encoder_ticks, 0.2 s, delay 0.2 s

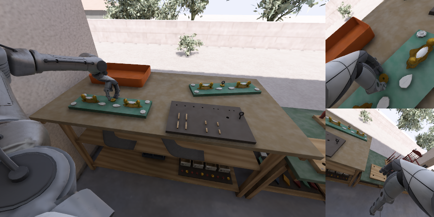R joints 15 136 -14 127 110 -36 35, 501 -451 255, 0 0 -100, 100 0 0, 104, tips 9 -10 133, 25 112 135, 7 113 135, -11 113 131. L joints 78 99 -94 92 106 -50 13, 550 631 41, -27 -12 -95, -95 -9 29, 32, tips 15 -26 134, 25 -76 134, 7 -73 134, -11 -44 71. Torso joints 570. Base. Head 29 39. Camera 127 42 481, 68 38 -63, 49 -87 0
2223,3600,1894,3490,3298,1634,2449,104,9,-10,133,25,112,135,7,113,135,-11,113,131,2933,3171,974,3097,3251,1478,2200,32,15,-26,134,25,-76,134,7,-73,134,-11,-44,71,570,0,0,2048,2383,2488

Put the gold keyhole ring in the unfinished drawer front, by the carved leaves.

2227,3601,1891,3491,3300,1634,2447,104,9,-10,133,25,112,135,7,113,135,-11,113,131,2936,3194,981,3125,3232,1498,2215,38,15,-26,134,26,-82,137,7,-79,136,-11,-44,71,570,0,0,2048,2381,2488
